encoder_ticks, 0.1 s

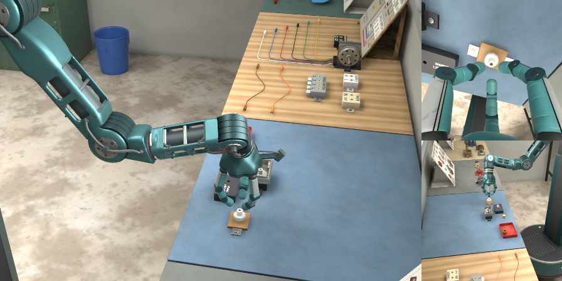R joints 18 28 79 39 -96 109, 541 -74 70, 0 0 -100, -48 -88 0, 26, tips 0 -21 152, 18 11 153, -19 11 153. Torso joints 711. Camera 335 -1121 921, 11 83 -54, 99 -13 0
2248,2361,2950,2495,955,3293,26,0,-21,152,18,11,153,-19,11,153,711

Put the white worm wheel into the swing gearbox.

2247,2360,2931,2493,971,3281,26,0,-22,152,18,11,153,-18,11,153,711
